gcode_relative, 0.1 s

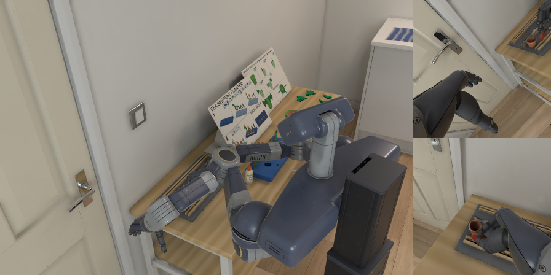R 555 38 837, -12 45 -88, 96 26 0, 0, tips 15 39 124, 16 54 125, 7 45 63, -10 42 57, -22 41 51. L 398 340 950, 0 0 -100, -100 0 0, 96, tips 15 12 123, 21 -106 124, 4 -106 125, -13 -107 122, -28 -104 102. Base. Camera -373 765 1891, 63 -55 -55, -69 -72 -5

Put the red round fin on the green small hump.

T1 G91 G1 X0.6 Y-5.3 Z10.9 A0.0 B0.0 C-1.0 S0.0
